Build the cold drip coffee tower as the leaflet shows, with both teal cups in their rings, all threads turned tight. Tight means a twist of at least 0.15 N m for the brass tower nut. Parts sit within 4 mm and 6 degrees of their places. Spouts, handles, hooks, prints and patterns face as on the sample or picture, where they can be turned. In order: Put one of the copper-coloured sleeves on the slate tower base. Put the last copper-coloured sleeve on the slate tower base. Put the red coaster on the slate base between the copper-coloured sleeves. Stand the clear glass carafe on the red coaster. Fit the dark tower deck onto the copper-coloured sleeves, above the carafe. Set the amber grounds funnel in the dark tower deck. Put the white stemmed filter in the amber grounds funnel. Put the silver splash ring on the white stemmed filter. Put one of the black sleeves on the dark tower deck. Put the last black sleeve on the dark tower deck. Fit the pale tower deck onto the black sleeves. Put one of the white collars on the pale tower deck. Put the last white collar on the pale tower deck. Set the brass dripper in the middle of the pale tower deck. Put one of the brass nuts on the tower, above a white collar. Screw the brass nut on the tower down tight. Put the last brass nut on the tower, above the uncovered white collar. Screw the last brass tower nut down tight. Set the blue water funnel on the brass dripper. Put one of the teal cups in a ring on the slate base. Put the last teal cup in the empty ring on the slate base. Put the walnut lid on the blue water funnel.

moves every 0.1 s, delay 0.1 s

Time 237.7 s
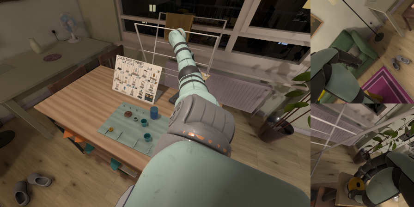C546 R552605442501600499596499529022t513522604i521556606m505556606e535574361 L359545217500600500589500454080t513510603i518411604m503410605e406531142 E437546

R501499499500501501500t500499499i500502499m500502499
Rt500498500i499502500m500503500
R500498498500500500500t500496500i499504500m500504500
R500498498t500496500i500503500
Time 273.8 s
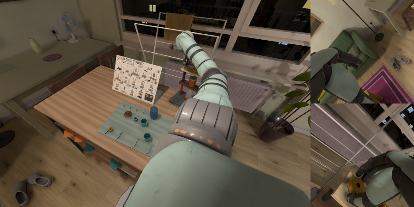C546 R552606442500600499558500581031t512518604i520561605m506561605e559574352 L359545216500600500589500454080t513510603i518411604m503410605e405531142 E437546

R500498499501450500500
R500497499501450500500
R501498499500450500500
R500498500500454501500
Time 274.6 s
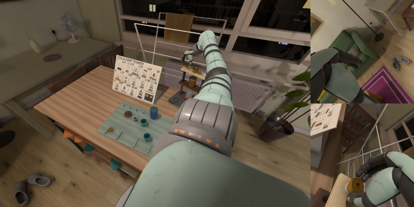C546 R552606442499600500445500583031t512518604i520561605m506561605e560572352 L359545217500600500589500454080t513510603i518411604m503410605e405531142 E437546

R501498498t500505500i500496500m500495500
Rt500505500m500495500
Rt500499500i500496500m500495500
Rt500499500i500496500m500499500
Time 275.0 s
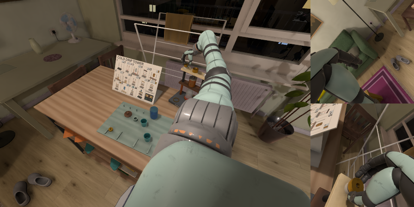C546 R552606442500600500445500583025t513520605i520558605m506557606e560572353 L359545217500600500589500454080t513510603i518411604m503410605e405531142 E437546

hold
Rt500503499i500501500m500498499
Rt501508499i499500500m500496499
R501498498500503500500t501510498i499498499m500495498
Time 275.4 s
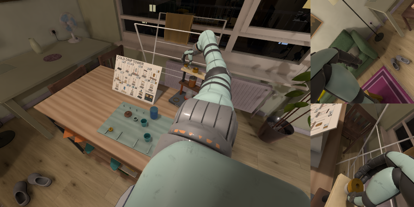C546 R552606442500600500445500584024t513519605i520556605m506556605e560571352 L359545217500600500589500454080t513510603i518411604m503410605e405531142 E437546

R501498498500518500500
R500498499500533500500i500496499m499495498
R500498498500540500500
R500498498501541500500t500510498m499494498e508502495
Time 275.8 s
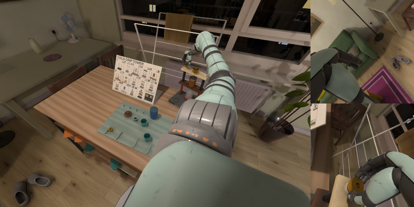C546 R552606442500600500462500592022t513521604i520556605m506556605e564574349 L359545217500600500589500454080t513510603i518411604m503410605e405531142 E437546

R500498499501541500500t500510498i499495499
R500498499500542500500
R500498499500542500500t501510498
R500498499501541501500
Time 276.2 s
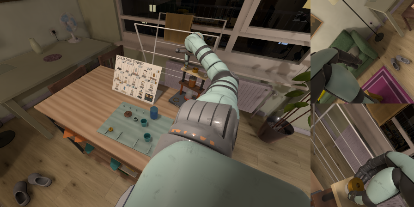C546 R552606442501600500530500595022t512522604i520556605m505556605e565573349 L359545217500600500589500454080t513510603i518411604m503410605e405531142 E437546

R500498499501541501500
R500498498500542500500
R500498498500542500500
R500498499500538500500t500508498i500496499m500495499
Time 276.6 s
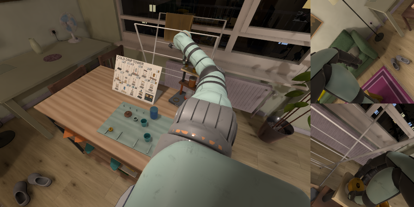C546 R552606442500600500580500559022t512522604i520556605m505555605e553572356 L359545217500600500589500454080t513510603i518411604m503410605e405531142 E437546

R500498498500524500500t500503500i500499500m500499500
R500498498t501500500i500501500m500501500
Rt501499500i500501500m500501499
Rt501498500i500502500m500501500
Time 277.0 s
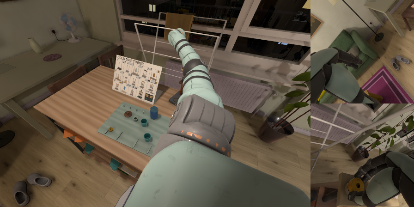C546 R553606442501600500597499526024t512521605i520556605m505557606e540568361 L359545216500600500589500454080t513510603i518411604m503410605e406531142 E437546

Rt500498500i500503500m500502500
Rt500497500m500503500
hold
Rt500499500i500501500m500502500
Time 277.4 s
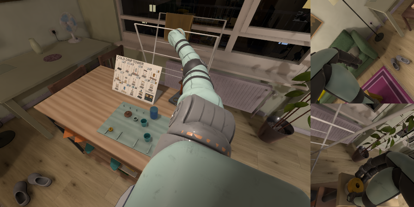C546 R552606442500600500596500526029t512518605i520559605m505559605e539568361 L359545217500600500589500454080t513510603i518411604m503410605e405531142 E437546

Ri500501500
hold
Ri500501500
hold
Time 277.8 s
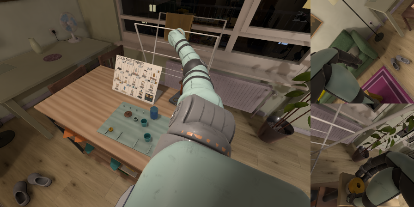C546 R552606442500600500596500526031t512517605i520560605m505561605e540568361 L359545217500600500589500454080t513510603i518411604m503410605e405531142 E437546

Rt501500500
hold
R500498499500497500500
R501498499500479500500
